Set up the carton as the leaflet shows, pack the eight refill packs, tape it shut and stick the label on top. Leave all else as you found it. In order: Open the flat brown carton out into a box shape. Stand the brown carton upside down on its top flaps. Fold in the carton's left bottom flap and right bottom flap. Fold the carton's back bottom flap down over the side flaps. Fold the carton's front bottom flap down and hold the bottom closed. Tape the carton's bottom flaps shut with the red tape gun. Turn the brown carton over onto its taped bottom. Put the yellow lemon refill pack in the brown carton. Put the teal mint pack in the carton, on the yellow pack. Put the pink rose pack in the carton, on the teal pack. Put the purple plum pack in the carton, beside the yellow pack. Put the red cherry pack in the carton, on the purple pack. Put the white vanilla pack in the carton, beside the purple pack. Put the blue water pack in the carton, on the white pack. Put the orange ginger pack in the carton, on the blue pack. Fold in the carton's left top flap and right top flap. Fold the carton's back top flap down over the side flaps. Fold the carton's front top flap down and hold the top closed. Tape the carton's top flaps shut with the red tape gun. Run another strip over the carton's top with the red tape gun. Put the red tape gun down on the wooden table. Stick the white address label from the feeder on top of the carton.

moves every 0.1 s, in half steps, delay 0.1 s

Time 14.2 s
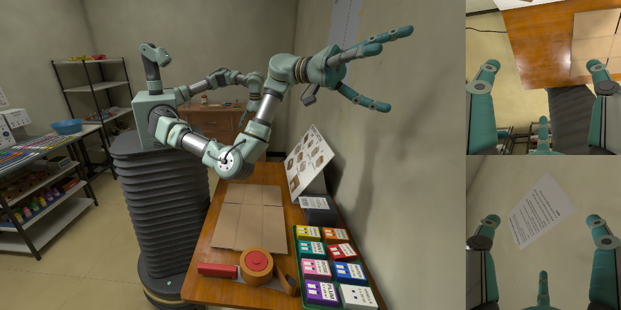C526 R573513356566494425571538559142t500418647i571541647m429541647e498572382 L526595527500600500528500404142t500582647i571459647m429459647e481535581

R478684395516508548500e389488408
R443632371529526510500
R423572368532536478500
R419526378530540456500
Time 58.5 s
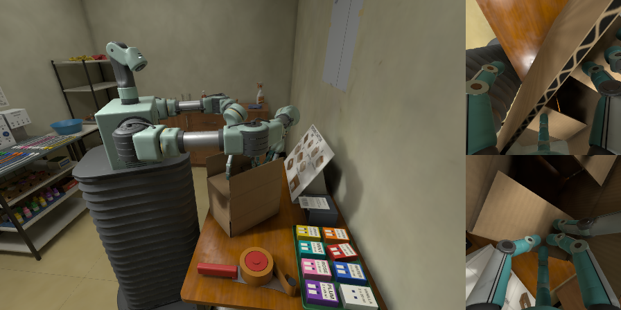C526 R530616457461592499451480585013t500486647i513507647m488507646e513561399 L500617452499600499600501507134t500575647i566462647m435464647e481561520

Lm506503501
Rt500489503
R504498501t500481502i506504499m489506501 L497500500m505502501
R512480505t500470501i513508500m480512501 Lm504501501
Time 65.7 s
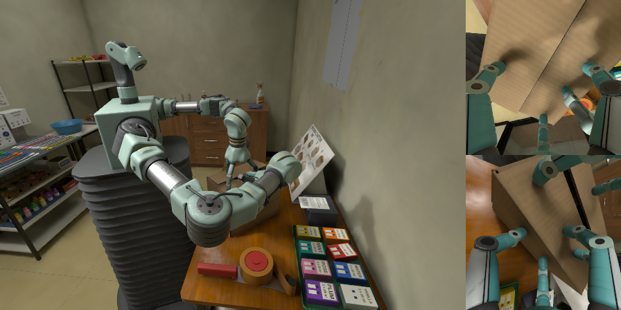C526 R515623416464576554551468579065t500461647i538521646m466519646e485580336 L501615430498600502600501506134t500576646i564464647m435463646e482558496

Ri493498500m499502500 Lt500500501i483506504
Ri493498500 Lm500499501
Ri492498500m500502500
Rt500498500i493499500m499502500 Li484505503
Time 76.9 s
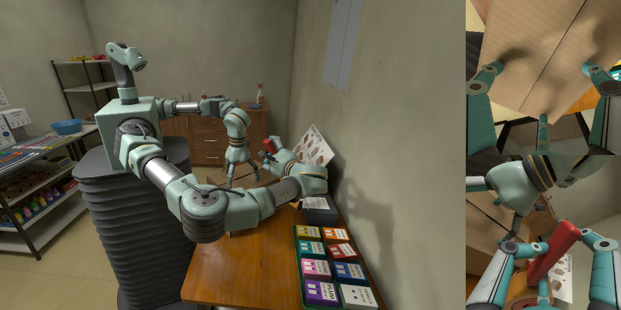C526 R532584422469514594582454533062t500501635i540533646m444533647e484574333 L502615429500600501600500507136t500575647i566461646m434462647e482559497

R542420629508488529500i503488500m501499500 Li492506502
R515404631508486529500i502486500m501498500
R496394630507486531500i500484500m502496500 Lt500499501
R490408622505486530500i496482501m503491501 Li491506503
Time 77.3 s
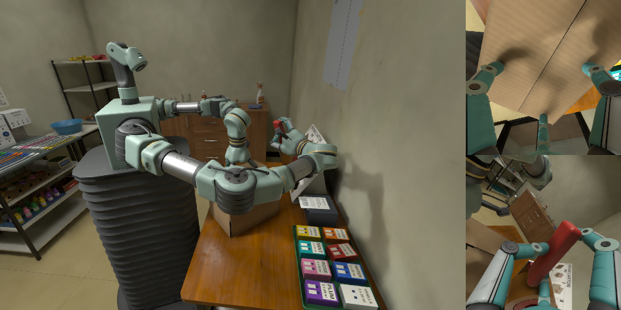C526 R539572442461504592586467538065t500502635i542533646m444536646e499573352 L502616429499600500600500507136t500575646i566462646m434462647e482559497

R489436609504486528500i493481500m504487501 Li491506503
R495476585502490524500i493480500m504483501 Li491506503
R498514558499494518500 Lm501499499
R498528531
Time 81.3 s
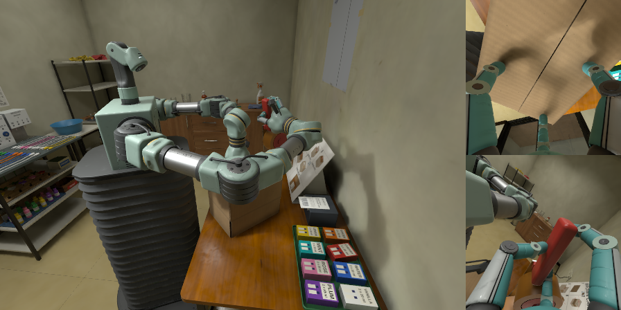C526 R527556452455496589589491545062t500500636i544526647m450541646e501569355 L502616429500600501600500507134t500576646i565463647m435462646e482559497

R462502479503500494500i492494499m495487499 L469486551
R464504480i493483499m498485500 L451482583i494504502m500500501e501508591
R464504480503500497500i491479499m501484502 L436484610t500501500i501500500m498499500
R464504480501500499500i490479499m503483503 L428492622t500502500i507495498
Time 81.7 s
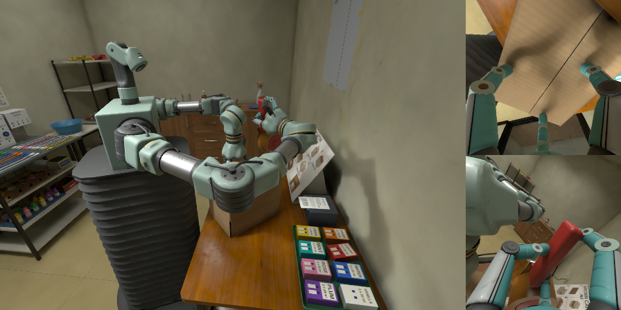C526 R522555449455495589589486544066t500504634i542534646m446538645e498569350 L497614437500600500600500507124t500573647i556469650m437463647e482558503

R458506478503498497500 L436504607t500502499i509494497m498500499
R451508471503498494500 L452516578
R436510460504500493500 L469522545m499500500
R423512448507500490500 L485522522t500501500
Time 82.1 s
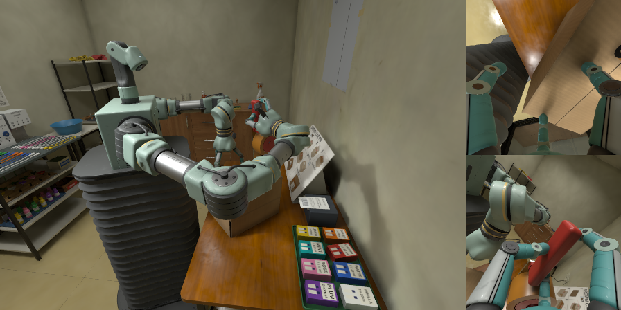C526 R516556445454495589588483545064t500503634i541532646m445536646e494570344 L488615453500600499600500507133t500575647i564463647m435462646e481561522

R406516437508500488500 L493518507
R395520430509500487500
R387522428509500487500
R385522426511500485500i501490501m498492501
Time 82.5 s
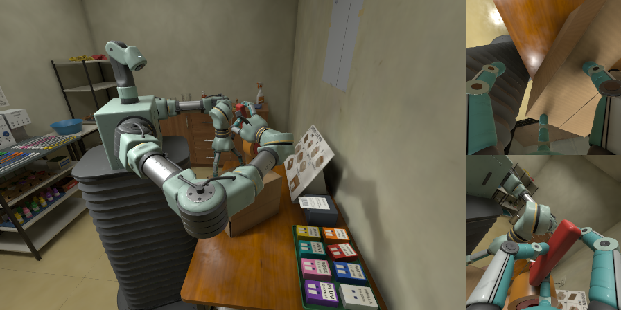C526 R501557435454494589586473543064t500502635i542531646m446538646e484570333 L487616454501600498600499506135t500576646i565463647m434463646e480562525

R385526424511498485500i501485500m497486501 L497514503t500499501
R385530424512498484500i498483500m499485501
R385536424513498483500i494481499m502483502 Lt500498501m502499501
R385542424513496480500i492480498m504482502 Lm502498500
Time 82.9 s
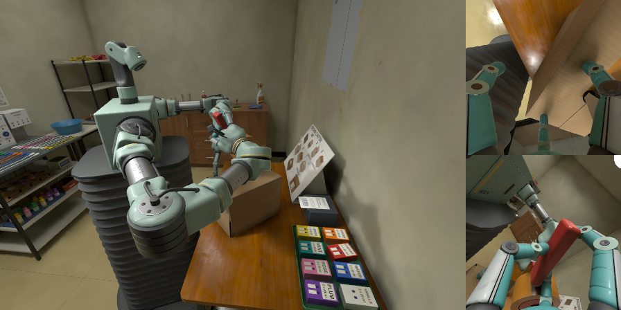C526 R483561423453492588582460540065t500502635i544529647m447541646e467567320 L487616454501600498600499506135t500576647i565463647m434463646e480563525

R385548421513496480500i490479498m506481502 Lt500498500
R385550421515496478500
R385550421515496478500e393442471
R385550421516496477500e394448478 Lm502499501
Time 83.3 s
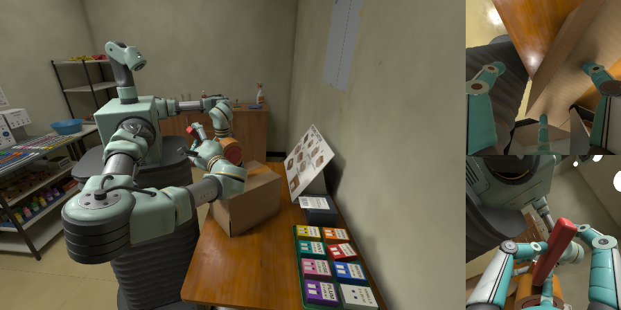C526 R466568411451491587575445537061t500500636i544525647m450542646e448559312 L487616454502600498600499507135t500576646i565463647m434462646e480563525

R387552422517496475500e402454485 Lt500498501
R390554422519496474500e412458492
R398562427524496468500e433470495 Lm503499501
R406568434528496461500
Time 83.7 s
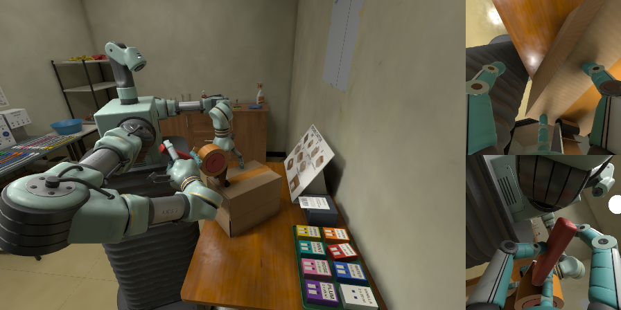C526 R448576398448489585565430530061t500500636i544525647m450542646e432551309 L487616454502600498600499507135t500576646i565463647m434462646e480563525

R419582444532496454500
R429594450536496449500 Lm503499501
R438610458536498446500
R446618464538498445500
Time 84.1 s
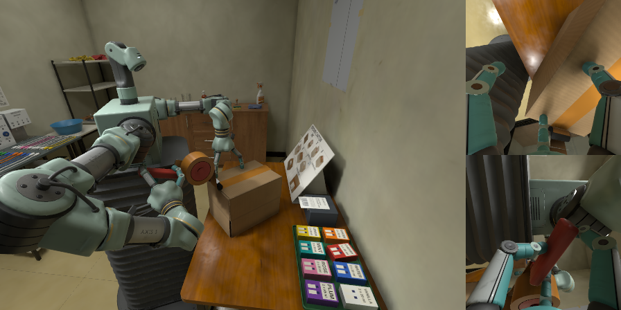C526 R436589389445487582544412516061t500500636i543527647m448538646e426549309 L487616454502600498600499507135t500576646i565463647m434462646e480563525

R454614471535498448500i499495500m495492501 Lm503499502
R462602476531498455500i499491499m493490500
R472574483523498467500i500484498m493489500
Ri498483499m496488500
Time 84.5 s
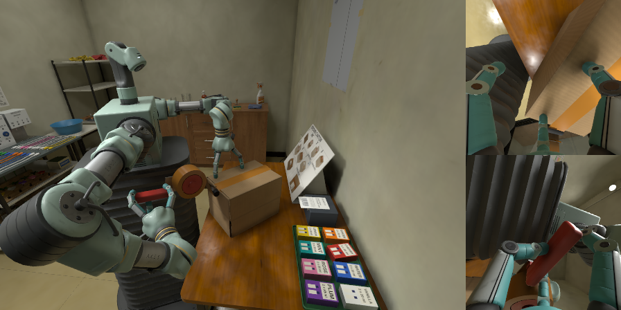C526 R429607384441487580519402499065t500502634i540535646m442532646e434555309 L487616454501600498600499507135t500575646i565463647m434462647e480563525

Ri495482499m500490500
Ri493481498m504491500 Lt500498502
Lm503500500
R497498503501500496500 Lt500498501
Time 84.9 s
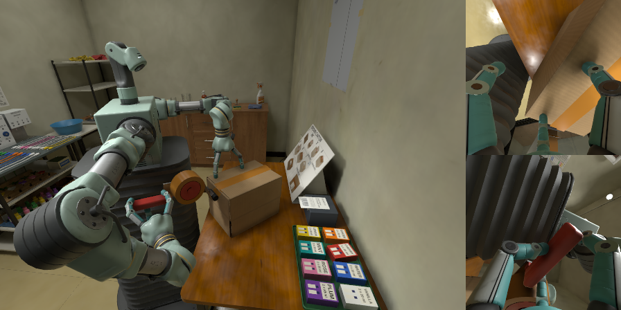C526 R427610383440487579514401495064t500502634i538536645m441529646e437558309 L487616454501600498600499507135t500575647i565463647m435462647e480563525

Lm503500500
R500496503503500494500
R499496501
R499496501
hold
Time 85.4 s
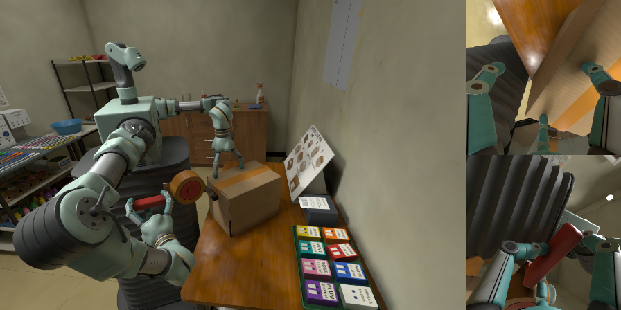C526 R428610383440488579513401495064t500502634i538537645m441529646e437558309 L487616454502600498600498507135t500576647i565463647m434462646e480563525

R499498504
R502504507501500493500
R503510511502498489500 Lt500498500
R508516515504498481500 Lm504501501
R509518517508498477500
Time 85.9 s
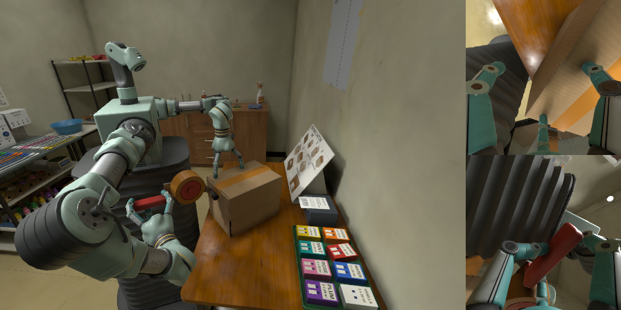C526 R428611384440489579512401495064t500502634i538537645m441529646e438559309 L487616454502600498600498507135t500576647i565463647m434462646e480563525

R510516515509500478500
R510514512509500481500
R510516510 Lt500497501m504501502
R507518507
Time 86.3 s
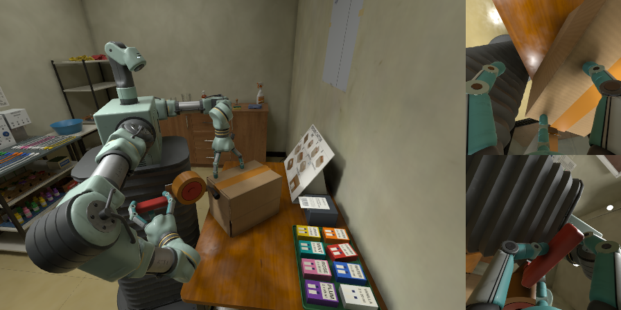C526 R429614386438492578503400492064t500502634i537539645m441527646e440561310 L487616454501600498600499507135t500576646i565463647m434463646e480563525

R503516503503500497500i503486502m505507501 Lm505499502
R497514500500500500500i500485503m508511501
R490506493496500504500i497483504m509511502 Lt500495502m506499502
R482498481493500507500i496482503m503504501
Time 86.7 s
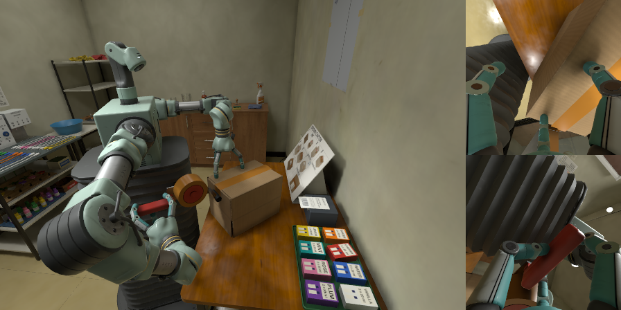C526 R429617386438492578502400492066t500504633i538541645m446533646e443563310 L487616454501600498600499508136t500577646i565463647m434463646e480563526

R477492460492500509500i493480502m498496500 Lm506498502
R474488437493500510500i490479500m496494500
R477488416492500509500e460474493 L493510502
R482486404493500507500e462474494 L493506502m507499501
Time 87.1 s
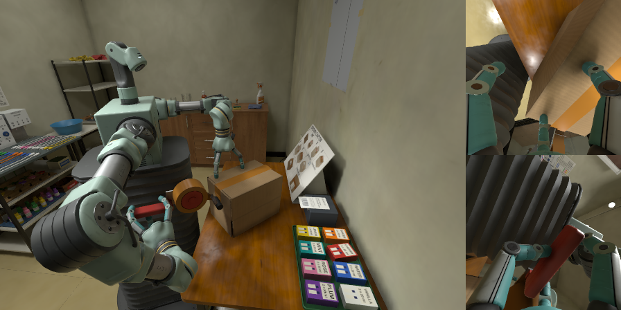C526 R427617381439492579508400496067t500506631i536541646m447535647e440560310 L487616454502600498600499508135t500576647i565463647m434463647e480563525

R489488406496500504500e469478496 L493496502
R491488418497500503500e480484498 L493486502t500495501
R494490442 L496476502
R493492466 L496472502m501500500
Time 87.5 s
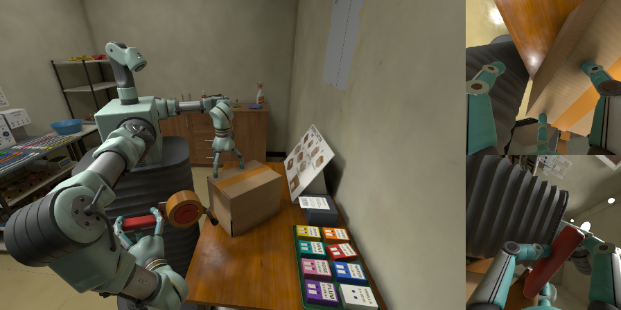C526 R425616366439492579513401500067t500506631i536542646m446534647e434556309 L487615454500600499600500507132t500574647i565463647m438461647e480562525

R495494485 L499476501t500502500m496501500
Lt500504499m495501499
hold
L496496502
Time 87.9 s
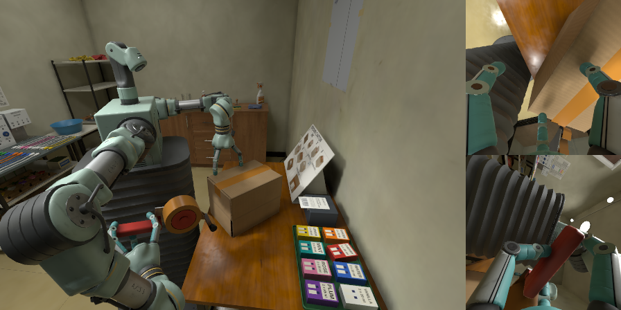C526 R424616361439492579514401500067t500506631i535542646m446534647e434555309 L487612454500600500600500507132t500573647i565463647m437462648e480559524

R497498503 L496496502
Lt500499500
R510490501496502502500 L500496511t500489500i492504500m507504500
R530480497486506509500 L504492525t500487500i490506500m510506500
R561468493472510518500 L509490546i490506500m510506500
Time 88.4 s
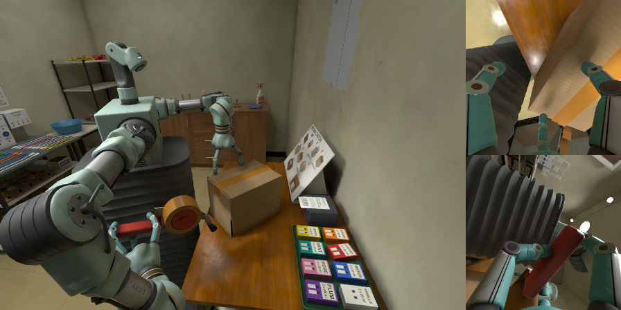C526 R424616361439491579515401501067t500506631i536542646m446534647e434555309 L487612455499600500600501507130t500572647i563464647m437463647e480559525

R586458493461514527500 L512486563499498499500t500495500i490506500m510506500
R609452497455518534500 L514484573491494495500t500497500i490506500m510506500
R625452504453520539500e494490500 L513484572483488489500t500496500i490506500m510506500
R638456510453524541500e510502501 L511488565474480484500t500494500i490506500m510506500
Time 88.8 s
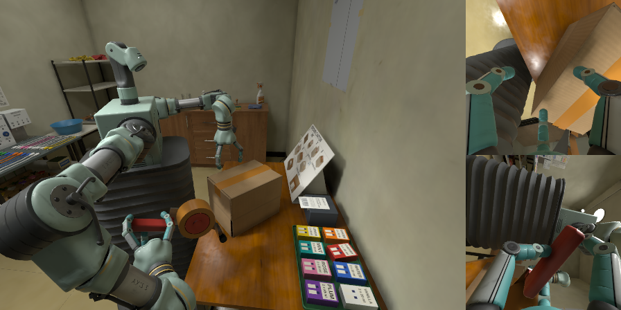C526 R439610360446500584532407520067t500506631i535542646m446534647e431551309 L489610464501600498600499508099t500561647i548472647m451472647e476559537

R648462517455526543500e528516502 L508494556464474480500t500492500i490506500m510506500
R655472521456528544500e541528503 L503502547457468479500t500491500i490506500m510506500
R661480527459528544500 L500512538451466476500t500491500i489506500m510506500
R659494522465526538500 L497524533450466478500t500492500i490505500m510506500
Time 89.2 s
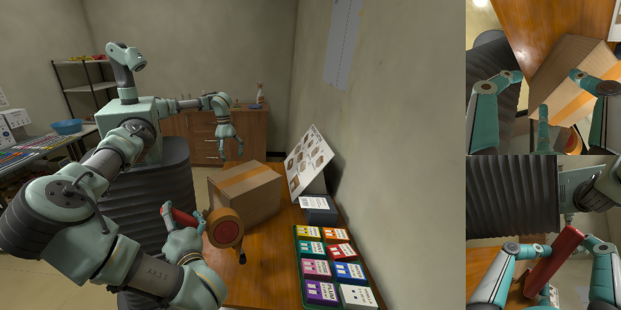C526 R463605362456510589557426536067t500506631i535542646m446534647e435554309 L491609472512597480597492523075t500551647i537479647m463479647e467569553

R651508514470524532500 L493534529448468479500t500489500i495503500m505503500
R623528502475518521500 L492540526446468482500t500488500i497502500m504502500
R589546492481508509500 L491542522444470484500t500495500i498501500
R544560491480496492500i503486500m498494499 L492544520443470485500t500493498i488507496m512507496
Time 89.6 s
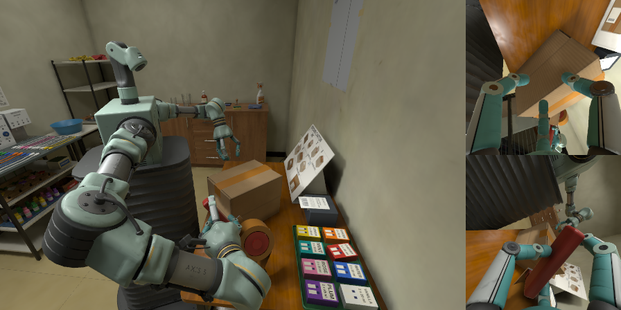C526 R486607364464518592574445539067t500506631i535541646m446535647e447561311 L492614476528586457590492542055t500538647i530483647m470483647e452589566

R504566493477486481500i503486499m498491498 L491544519441472487500t500496500i499500500m501500500
R476566497468478470500m496489498 L491544513442474489500t500491498i491505497m509505497
R463564499462472465500i499484500m496488498 L490542505440476491500t500499501i505497502m495497502
R460564499455470463500i495482500m495487499 L491540495439478492500m496498501
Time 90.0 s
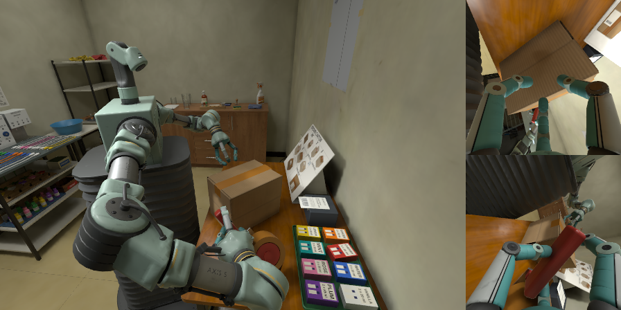C526 R488617363461529587568445549068t500507630i537542644m446534646e450563312 L491620477540569440583500555043t500533646i524486646m476486646e436605570

R463568499453472465500i492480501m495487501 L494540483439480492500t500502501
R466570498451474465500 L495540479438482494500i503498500
R469572498451476465500 L493538475436484495500
R472574498449478467500 L493538475436486495500
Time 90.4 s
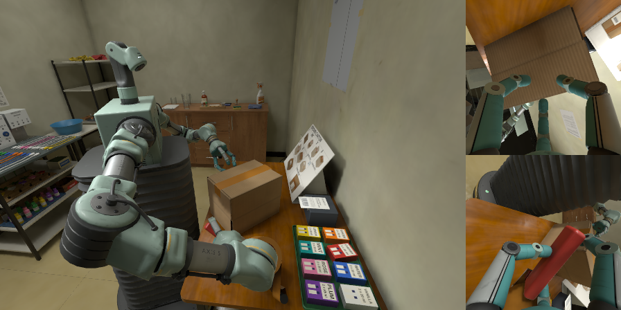C526 R482629362457557570548449572067t500506630i535541644m444532646e447561311 L490626475549545425577517561049t500533647i528484647m472484647e416622567

R474578498449480467500 L493538472435490497500
R477582498448484468500 L496538475438492497500e431558445
R483584498446486467500 L496538477439492498500e436564425
R487586499446490467500 L498532482448494498500
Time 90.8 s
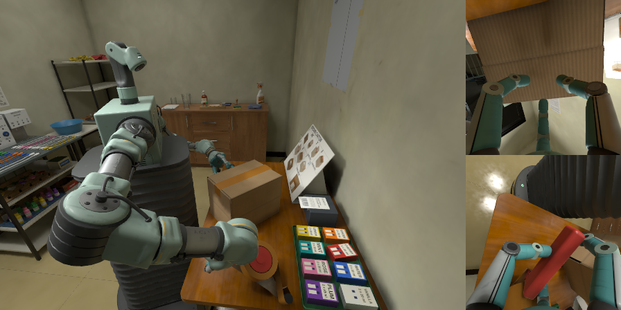C526 R478644361464584541529468590067t500506631i535541645m444532646e445559311 L490632469554513417574539555049t500533647i528483646m472484647e399635557

R490588499448492465500 L498522487459494497500
R493582502454496468500 L498512493473496497500
R494570503461496472500 L498504496
R499548504471498478500
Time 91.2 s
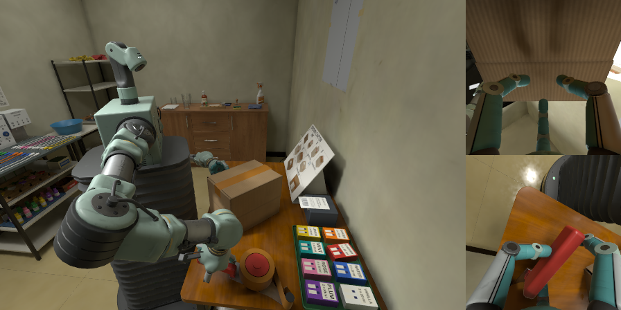C526 R477657359476596517521488597067t500506631i535541645m444531646e447561311 L490636467556496418573549548049t500533647i528483646m472484647e393642547

hold
Ri504487502m501501501
Ri502486502m500502502
Ri500484502m500503503
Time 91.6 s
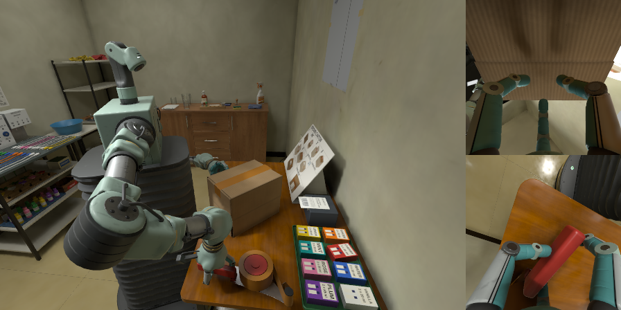C526 R477662359488599505520498598067t500506631i536542645m446532646e449563312 L489636467557493418573550547049t500533647i528483646m472484647e393643545

Ri496482501m500500503
Ri493480500m499497503
Ri490479500m497495503
hold
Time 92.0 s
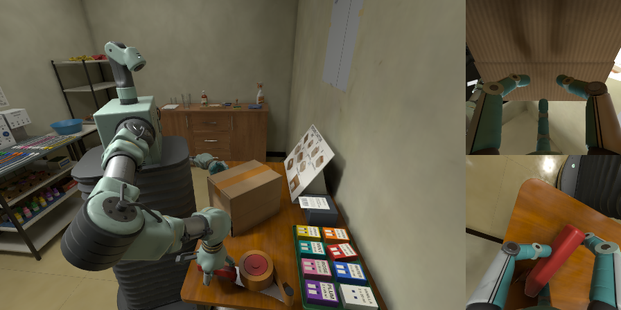C526 R478662359488599505521498598066t500506631i537541645m447533647e449563312 L490636467557493418573550547049t500533647i528483646m472484647e393643545

L500498500
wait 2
Rt500492507i502501500m493504500
Rt500481510i504502500m492505500
Rt500484506i505503500m490506499
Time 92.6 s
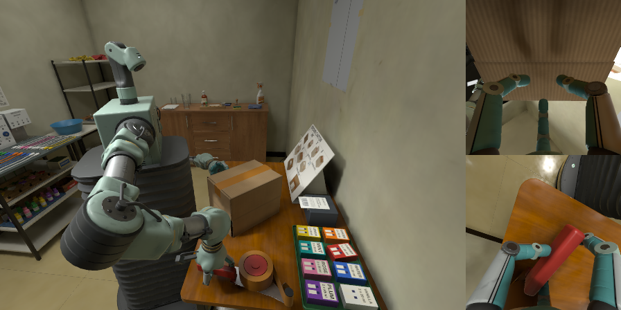C526 R478662359489599505520497598063t500502635i536540645m447532648e449563312 L490636467557493418573550547049t500533647i528483646m472484647e393643545

R497514500498498511500t500487502i504502500m489507498
Rt500485502i499500500m487509497
Rt500483504m486510497
Rt500482503m487511497
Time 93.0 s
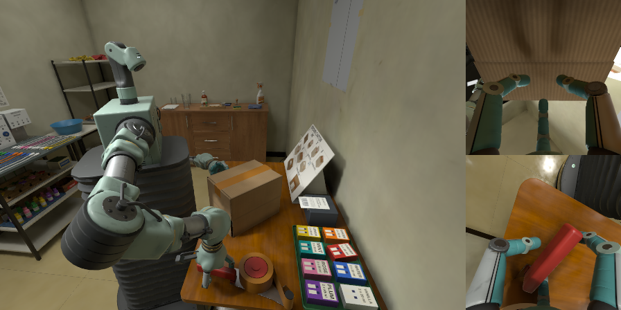C526 R477662359488599505520498598075t500484640i540542645m446532647e449563312 L490636467557493418573550547049t500533647i528483646m472484647e393643545

R500514500497500509500t500482502m489511497
Rt500485500i499499500m490511497
Rm491510498
R499512501t500496500m494507500
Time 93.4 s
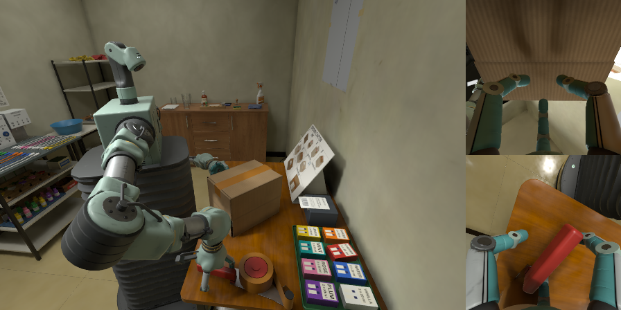C526 R477662359488599505520498598090t500462643i538542645m445534646e449563312 L490636467557493418573550547049t500533647i528483646m472484647e393643545

Rm497505501
Rm499503502
Rm501501503
R496502502t500500503i501481501m507494500 L500490500
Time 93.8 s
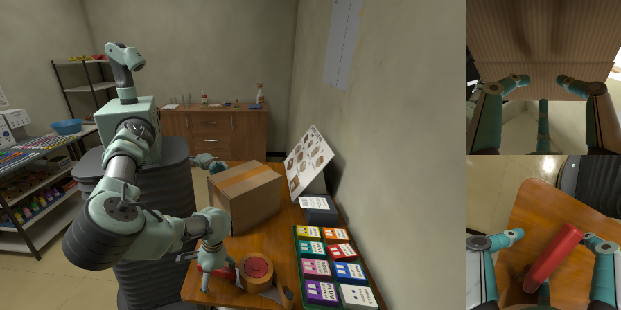C526 R478662359489599505521498598092t500457643i538541645m447533646e449563312 L490636467557493418573550547049t500533647i528483646m472484647e393643545

R494488503i499480501m509493500 L500476500
R494460503499498510500i502486501 L499456499
R494426503500494508500t500500501i498494500m511493500 L499436499
R496398504506484505500t500502500i497497500m503498500 L497426500
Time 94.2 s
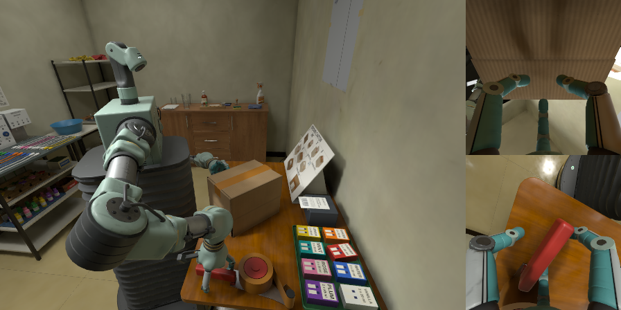C526 R478661360486599504520499598078t500457646i539524646m454527646e449563312 L490634467557494418573550547049t500533647i528483646m472484647e394642547

R499384507513470504500t500512498i484490497m513492499e459466489 L499424499
R509392511523454505500t500521495i473484491m524486494 L500440497
R526412519531438504500t500496501i503501501m503498501 L503470494
R545444534538426503500i512507503m495503502 L503506494
